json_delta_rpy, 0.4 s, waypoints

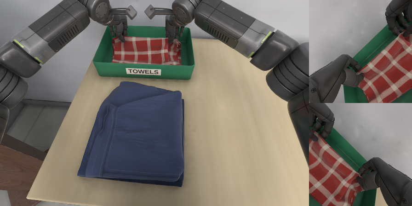R 714 -62 79, 10 -1 -100, 99 13 10, 1, tips 17 42 122, 21 58 126, 4 58 125, -12 52 122, -28 54 109. L 722 129 76, 9 0 -100, -97 22 -9, 0, tips 16 -44 121, 19 -59 126, 5 -58 126, -13 -52 122, -28 -54 109. Base. Head 0 46. Camera 160 0 444, 56 0 -83, 0 -100 0

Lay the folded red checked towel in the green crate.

{"right": {"position": {"x": 15.9, "y": -0.2, "z": -21.4}, "rotation": {"roll": 0.4, "pitch": 1.6, "yaw": 0.0}, "grip": 0.00, "thumb": {"thumb_x": 1.9, "thumb_y": 24.0, "thumb_z": -12.1}, "index": {"index_x": -1.2, "index_y": -17.9, "index_z": -7.3}, "middle": {"middle_x": 0.1, "middle_y": -7.5, "middle_z": -3.2}, "ring": {"ring_x": 0.0, "ring_y": -0.1, "ring_z": 0.0}, "little": {"little_x": 0.1, "little_y": 0.0, "little_z": 0.0}}, "left": {"position": {"x": 15.6, "y": -0.4, "z": -21.9}, "rotation": {"roll": 0.4, "pitch": 1.9, "yaw": 0.0}, "thumb": {"thumb_x": 2.5, "thumb_y": -21.4, "thumb_z": -10.7}, "index": {"index_x": 1.0, "index_y": 18.4, "index_z": -7.4}, "middle": {"middle_x": -0.2, "middle_y": 8.8, "middle_z": -4.5}, "ring": {"ring_x": 0.1, "ring_y": -0.1, "ring_z": -0.6}, "little": {"little_x": 0.1, "little_y": -0.4, "little_z": 0.0}}, "base": {"forward": -0.2, "left": -0.1, "turn_left": 0.0}}
